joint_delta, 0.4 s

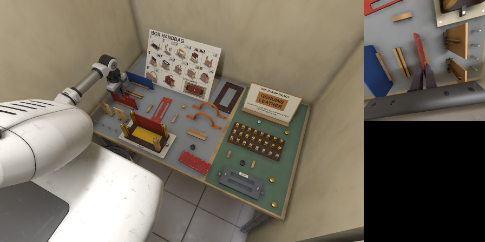R joints -85 89 91 88 91 89 87, 670 366 94, 0 -1 -100, -100 0 0, 8. Torso joints 673. Base. Camera 142 -304 1007, 47 27 -84, 44 -89 -4

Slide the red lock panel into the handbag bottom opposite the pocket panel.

R500504496501496504500492 B500500500
